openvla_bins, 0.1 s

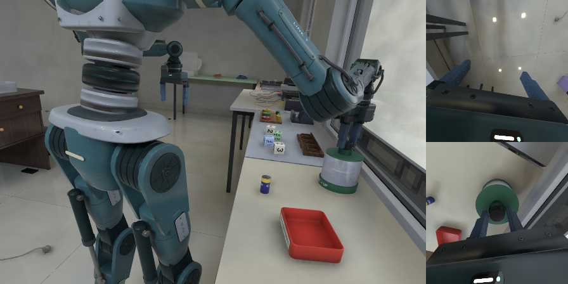R 399 4 756, -6 94 33, 91 -8 41, 38. L -170 -182 1104, -6 94 33, -85 -22 48, 110. Base. Camera 369, 6 -94 -33

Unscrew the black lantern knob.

128 128 128 128 132 129 89 128 128 128 128 128 128 255 128 128 128
